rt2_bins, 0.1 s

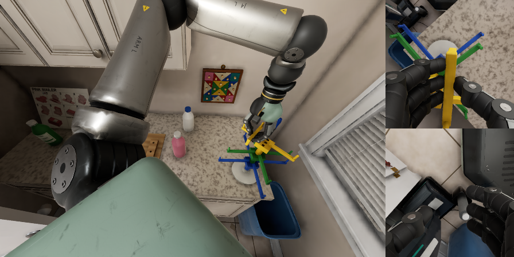R 59 -324 560, -1 -1 -100, 0 100 -1, 40, tips 0 -30 145, 23 28 146, 0 28 146, -23 28 146. L 485 112 1292, -8 -6 -99, 3 100 -6, 6, tips 0 12 145, 23 -12 146, 0 -12 146, -23 -11 147. Base. Head 45 48. Camera 105 61 1663, 48 47 -74, 70 -71 0

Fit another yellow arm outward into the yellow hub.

0 128 127 128 128 128 128 174 128 128 128 128 128 128 128 128 128 128 128 128 129 126 128 128 128 128 255 128 128 128 128 128 128 128 128 128 128 128 128 128 128 128 128 128
